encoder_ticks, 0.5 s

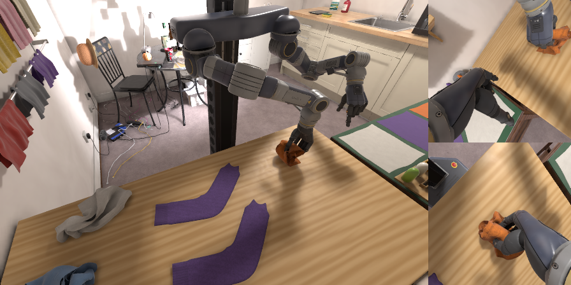R joints -8 96 -116 72 103 -71 -18, 416 38 838, 4 -65 -76, -6 76 -65, 13, tips 16 35 124, 21 63 125, 4 64 124, -12 60 122, -27 61 109. L joints 85 57 -69 110 75 -83 -18, 424 320 923, 0 0 -100, -85 52 0, 70, tips 15 12 123, 15 -103 125, 6 -43 74, -10 -40 66, -22 -39 60. Torso joints 530. Base. Camera 836 -507 1449, -67 31 -67, 44 90 -3
1957,3137,732,2868,3222,1239,1846,13,16,35,124,21,63,125,4,64,124,-12,60,122,-27,61,109,3020,2695,1268,3301,2896,1103,1843,70,15,12,123,15,-103,125,6,-43,74,-10,-40,66,-22,-39,60,530,0,0,2048

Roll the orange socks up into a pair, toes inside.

1744,3081,659,2635,3227,1063,1819,0,16,44,121,21,58,124,5,62,124,-12,59,122,-27,61,109,3019,2696,1269,3302,2897,1102,1844,70,15,12,123,15,-106,124,6,-43,74,-10,-40,66,-21,-39,60,530,0,0,2048
